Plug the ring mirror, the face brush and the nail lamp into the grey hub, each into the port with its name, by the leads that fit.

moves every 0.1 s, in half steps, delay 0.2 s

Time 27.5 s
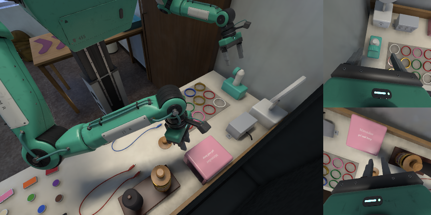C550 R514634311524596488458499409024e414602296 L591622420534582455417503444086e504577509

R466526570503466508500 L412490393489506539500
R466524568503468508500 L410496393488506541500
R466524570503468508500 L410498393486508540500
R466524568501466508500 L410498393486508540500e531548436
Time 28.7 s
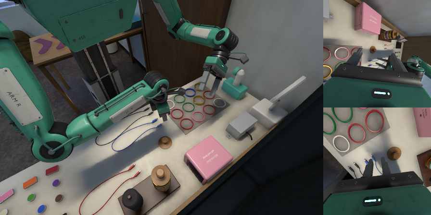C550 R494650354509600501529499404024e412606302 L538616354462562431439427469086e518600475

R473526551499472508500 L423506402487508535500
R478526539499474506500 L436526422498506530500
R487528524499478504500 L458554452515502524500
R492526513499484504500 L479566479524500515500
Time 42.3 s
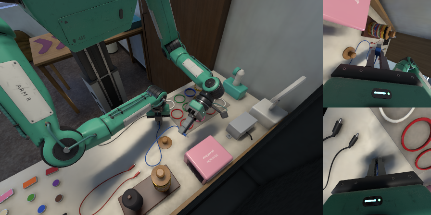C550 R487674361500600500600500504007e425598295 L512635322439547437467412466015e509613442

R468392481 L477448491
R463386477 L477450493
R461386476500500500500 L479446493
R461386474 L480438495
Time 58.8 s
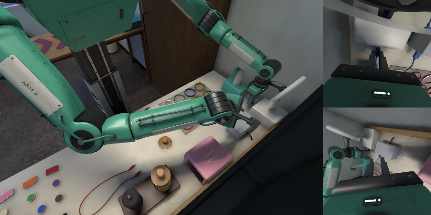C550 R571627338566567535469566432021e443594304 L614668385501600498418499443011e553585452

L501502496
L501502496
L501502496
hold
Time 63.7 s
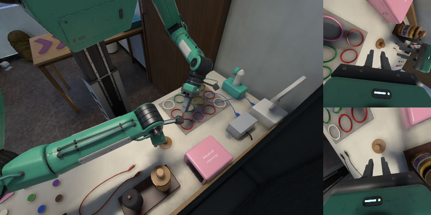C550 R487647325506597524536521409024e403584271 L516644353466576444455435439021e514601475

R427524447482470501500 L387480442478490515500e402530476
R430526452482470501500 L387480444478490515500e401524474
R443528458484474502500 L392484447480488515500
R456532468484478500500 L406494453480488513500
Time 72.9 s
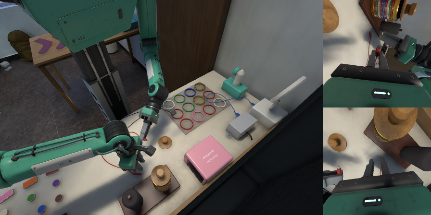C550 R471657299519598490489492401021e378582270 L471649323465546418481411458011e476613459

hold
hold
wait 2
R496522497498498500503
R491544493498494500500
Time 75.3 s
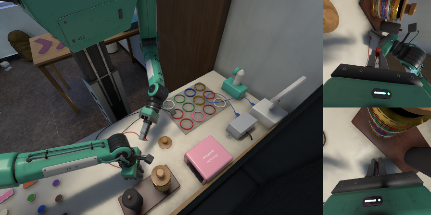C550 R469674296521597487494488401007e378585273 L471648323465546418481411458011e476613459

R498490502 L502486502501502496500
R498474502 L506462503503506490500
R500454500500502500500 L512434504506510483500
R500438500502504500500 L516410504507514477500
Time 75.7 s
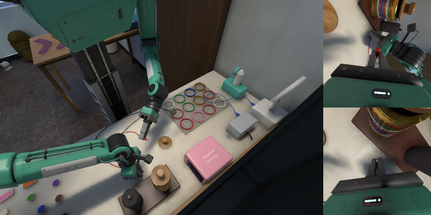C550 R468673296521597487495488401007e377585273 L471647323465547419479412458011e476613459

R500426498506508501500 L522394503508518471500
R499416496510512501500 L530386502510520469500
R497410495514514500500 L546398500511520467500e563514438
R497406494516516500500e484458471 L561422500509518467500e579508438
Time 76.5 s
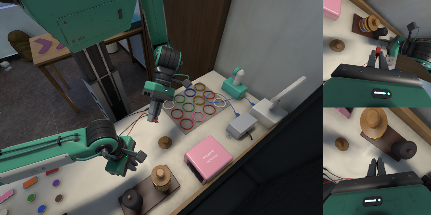C550 R468642294519598497480500402007e372573264 L486614322471568432440432458011e494615444

R497420495514514500500 L547498498500508488500
R497432494512512500500 L565500497500510484500
R499448494510510501500 L592500495499514478500
R499462492506508501500 L612500493498516471500
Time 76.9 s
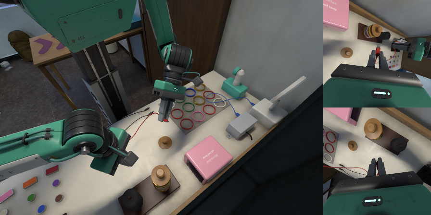C550 R467622292520598506468512406007e369566261 L497613321473571434430439463011e503614442

R497476492504506501500 L616500492496516471500
R496488487504506499500 L606498495496516473500
R494494483504504499500 L583498495495514477500
R493498479504504499500 L561496496496510483500
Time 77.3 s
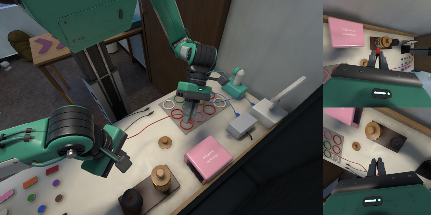C550 R466615290520598510463517409007e367562259 L519613319480574436416453472011e520609440

R494498483 L536498499497504490500
hold
R498498500
L500498502
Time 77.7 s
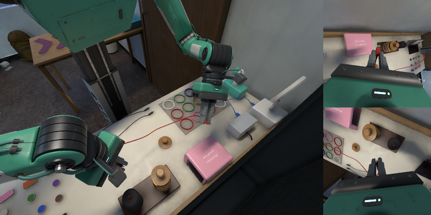C550 R466615286521597512461519410007e364560259 L531613318484574435410462479011e530605441

hold
hold
hold
B500500502
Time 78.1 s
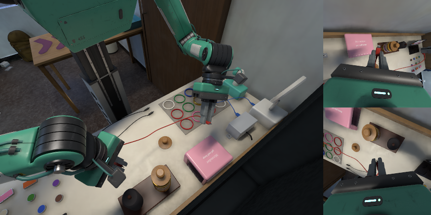C550 R465615286521597512461519410007e364560259 L531613318484574435410462479011e530605441

B501502511
B502505525
B503508541
B503511555
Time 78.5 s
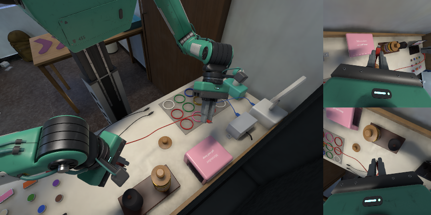C550 R468615286521597512463519409007e365560258 L533613320486574435410462477011e529605442

L503500506 B503513565
B504514570
B504514572
B504513570
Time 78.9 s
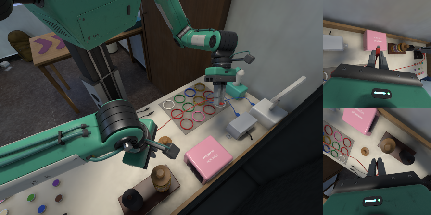C550 R491615297518597515478519404007e391560253 L549613342496574433416462462011e526605459

B503512564
B503510553
B502508540
B502504524
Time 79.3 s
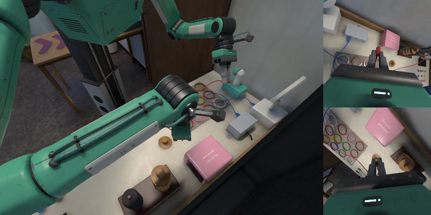C550 R514615315515597518497519402007e426560252 L563613370509574434425462447011e517605481

hold
hold
hold
hold
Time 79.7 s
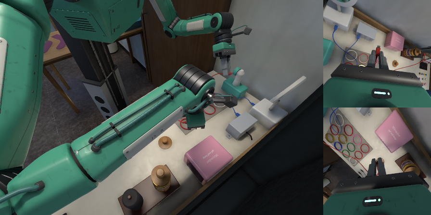C550 R521615321514597519503519402007e440560253 L566613379513574434428462442011e512605489

hold
hold
hold
hold
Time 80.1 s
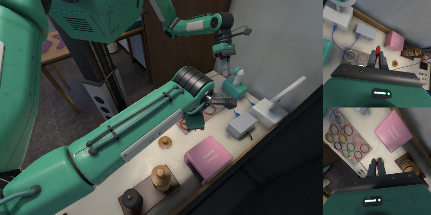C550 R521615321514597519503519402007e440560253 L566613378513574434428462442011e513605488

R513504522508508501500 L512508488510502501500
R530510545516518502500 L526518475520504503500
R546516561522524503500 L535522468523506505500
R550516563524526501500 L534522470522506505500
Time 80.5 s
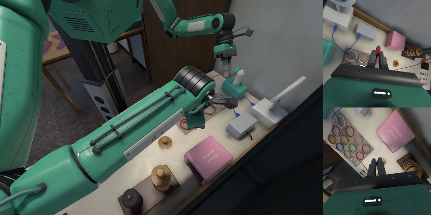C550 R522616324514596522499523403007e441561254 L568614376512577438427464441011e514604487

R541512556520522501500 L525516477518506502500
R528506542516516500500 L514512486514504500500
R520506533512514498500 L510522489516504500500
R518514529512514498500 L512538489522506503500
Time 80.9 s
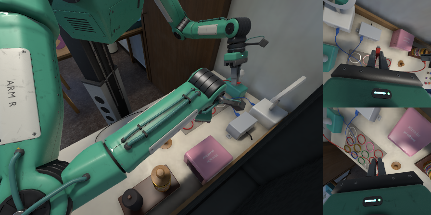C550 R532619335517592534483537409007e448570260 L574619370507586449426471440011e525601476

R522534531519520497500 L513560492530508502500
R528554534525526495500 L513576496534508503500
R526570532527530494500 L508582499536508503500
R521576525527530492500 L506580501534508503500
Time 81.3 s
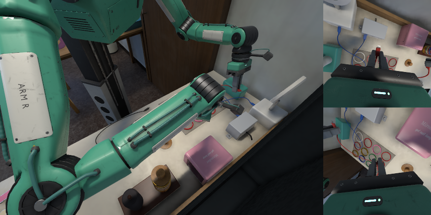C550 R537624341523588542472548417007e449575264 L577629368504594465423481439011e530599468

R515578520527530492500 L504576503532508500500
R514574518525528491500 L504570503530508500500
R510560514519522493500e478530527 L504554503526508502500
R507544511513516494500 L504538503518504501500
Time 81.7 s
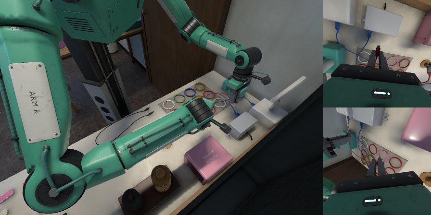C550 R542640346537577552459564435007e442585271 L578646368501599489420494441011e534597458

R503522505506510497500 L501518504508502499500
hold
L497498504500500500500
hold
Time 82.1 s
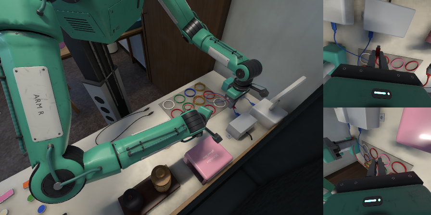C550 R544648347546571554455571446007e438590276 L579653368501600500418501443011e536595451

hold
hold
L486512484498502500500
L472528468
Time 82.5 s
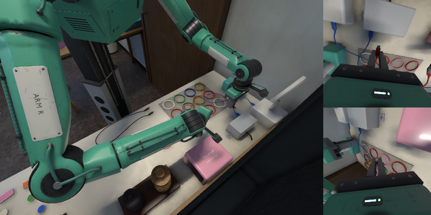C550 R543648348546571554455571445007e438590276 L579653368501600500418501443011e536595451

L462540456498502500500
L464542455496502499500
L472540466
L484534484
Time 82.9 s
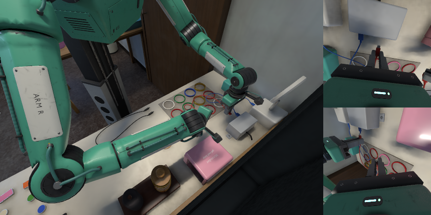C550 R543648348545571554455571445007e438590276 L574660361500600499417500444011e533596446

R499498504 L497524495
L503514496
hold
L500500500
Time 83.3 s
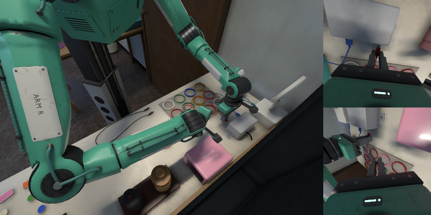C550 R543648348545571554455571445007e438590276 L571667357501600498417499444011e530597442

hold
hold
hold
L502500502500502500500
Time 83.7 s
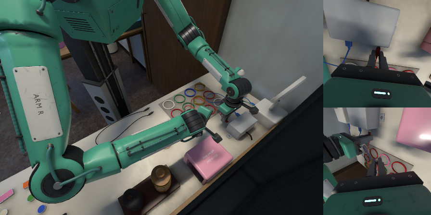C550 R543648348546571554455571445007e438590276 L571667357501600498417499444011e530597441

L504500501502502500500
L506502499
L505504497
L503504496
L502502498
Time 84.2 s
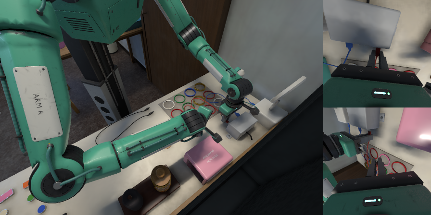C550 R543648348545571554455571445007e438590276 L572668357500600499417500445011e530596439

L502500500
L502500500
hold
hold
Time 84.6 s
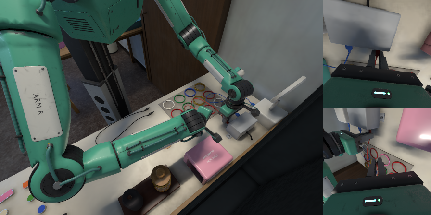C550 R543648348546571554455571445007e438590276 L573668356500600499417500445011e531596438

hold
L505498495498500498500
L507494491
L508494487
L510494485496500497500
L510492485
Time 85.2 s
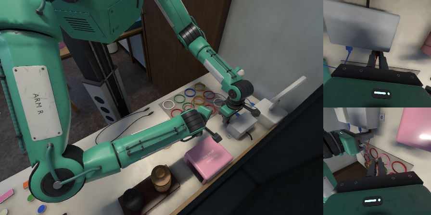C550 R543648348546571554455571445007e438590276 L573668355501600499417500445011e531596437

L510492487
hold
hold
L505496495495500495500
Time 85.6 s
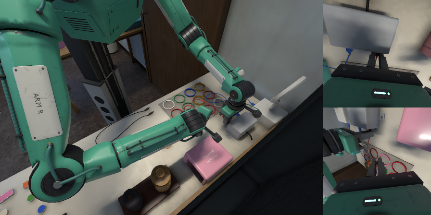C550 R543648348545571554455571445007e438590276 L574668354500600499417500445011e531595436

L500498500493500493500
L499500504495500495500
L497500506
hold
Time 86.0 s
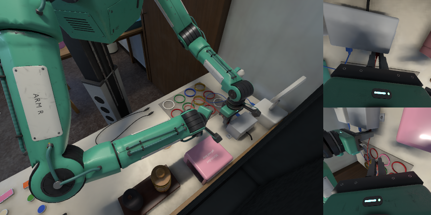C550 R543648348545571554455571445007e438590276 L574668354503600497417500445011e530596437

hold
L497498504500500500511
hold
hold
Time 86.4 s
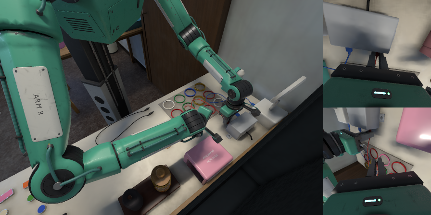C550 R543648347546571554455571445007e438590276 L574669354503600496417500445011e530596438

hold
L497496504
L493476509
L484456516500500502500
L467446522493496509500
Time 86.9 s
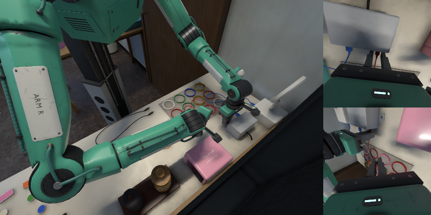C550 R543648348545571554455571445007e438590276 L573668355503600496417500445022e530597439

L448450525483490518500
L432452513472482530500
L424450497462478539500
L423448489458478543500
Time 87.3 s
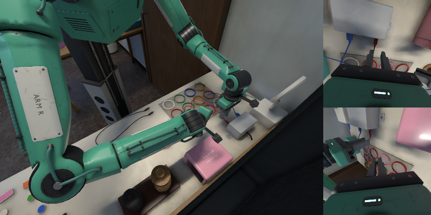C550 R543648348545571554455571445007e438590276 L567659358497600491419492442022e528600448

L423448487456478542500e442532542
L429452490459478537500
L439456491461480531500
L454466494470486524500
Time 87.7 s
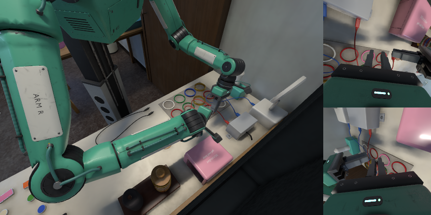C550 R543648348545571554455571445007e438590276 L552648357473588461436454438022e517607457

L470476496479490517500
L484486498489494509500
hold
hold
